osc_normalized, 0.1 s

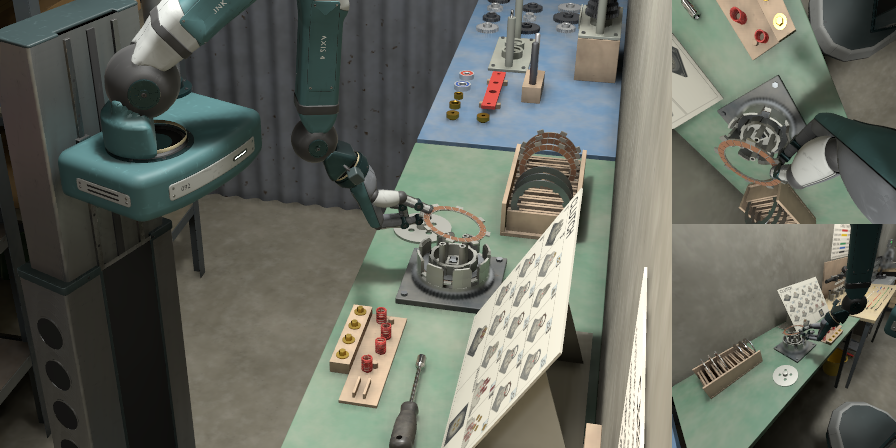R 389 303 130, 76 63 -17, -21 -2 -98, 0, tips 15 41 124, 17 54 126, 6 44 63. Base. Camera 1182 -1097 1041, -50 71 -50, 83 56 -2

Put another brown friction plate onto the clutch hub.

[0.000, 0.000, 0.000, 0.000, 0.000, 0.000, 1.00, 0.000, 0.000, 0.000, 0.000, 0.000, 0.000, 0.000, 0.000, 0.000, 0.000, 0.000, 0.000]
